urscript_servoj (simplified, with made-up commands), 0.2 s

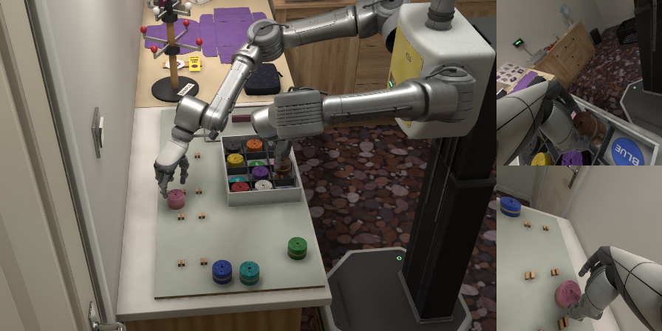R joints 75 25 -86 70 69 -36 23, 771 35 78, 0 0 -100, 70 72 0, 39, tips 12 12 134, 16 89 135, 7 47 80, -11 43 71. L joints 92 34 -106 117 105 -25 -37, 436 -53 88, -1 0 -100, 49 87 0, 31, tips 13 -16 134, 17 -78 135, 7 -49 67, -11 -47 60. Torso joints 781. Base. Camera 699 1384 1217, -8 -78 -62, -99 10 0
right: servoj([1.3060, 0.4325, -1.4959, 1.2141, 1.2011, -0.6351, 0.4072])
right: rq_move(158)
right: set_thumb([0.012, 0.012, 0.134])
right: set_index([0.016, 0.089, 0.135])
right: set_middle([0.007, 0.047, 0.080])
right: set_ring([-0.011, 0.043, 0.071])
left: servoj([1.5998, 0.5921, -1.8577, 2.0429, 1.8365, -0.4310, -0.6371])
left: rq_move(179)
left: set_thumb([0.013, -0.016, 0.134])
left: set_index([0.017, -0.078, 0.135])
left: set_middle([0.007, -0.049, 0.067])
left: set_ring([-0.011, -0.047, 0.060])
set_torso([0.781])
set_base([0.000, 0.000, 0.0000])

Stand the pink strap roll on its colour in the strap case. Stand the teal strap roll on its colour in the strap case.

right: servoj([1.3069, 0.4346, -1.4954, 1.2175, 1.2010, -0.6363, 0.4086])
right: set_middle([0.007, 0.047, 0.079])
right: set_ring([-0.011, 0.044, 0.071])
left: servoj([1.5716, 0.5628, -1.9009, 2.0137, 1.7935, -0.3869, -0.6322])
left: rq_move(216)
left: set_thumb([0.014, -0.035, 0.131])
left: set_index([0.018, -0.060, 0.131])
left: set_middle([0.007, -0.048, 0.068])
left: set_ring([-0.011, -0.046, 0.061])
set_torso([0.780])
set_base([0.000, 0.000, -0.0005])
